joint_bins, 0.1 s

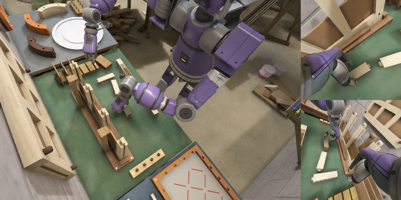R joints 114 99 -118 115 100 -39 -34, 354 -369 183, 0 0 -100, 77 64 0, 10, tips 15 29 124, 15 65 126, 6 43 74, -10 40 66. L joints 56 4 -68 87 26 -91 57, 384 -88 53, -39 7 -92, -90 16 40, 45, tips 15 -17 125, 24 -77 126, 6 -78 125, -10 -40 66. Torso joints 497. Base. Camera 689 253 927, -45 -26 -85, -70 70 15

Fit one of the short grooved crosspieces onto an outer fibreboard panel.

128 128 128 128 128 128 128 26 128 128 128 128 128 128 128 128 128 128 128 128 125 128 126 127 125 131 129 119 128 128 128 128 128 128 128 128 128 128 128 128 128 128 128 128
